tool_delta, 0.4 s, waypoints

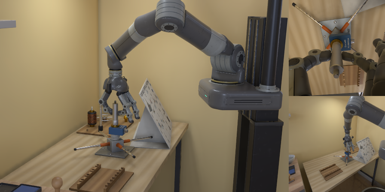R -122 476 1709, 0 100 0, 90 0 -44, 19, tips 0 -23 158, 30 95 176, 0 20 159, -30 95 177. Base. Camera 656, 0 22 98, 100 -2 0

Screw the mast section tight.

R499501501500500587485t500505497i500500500m500492496r500500500
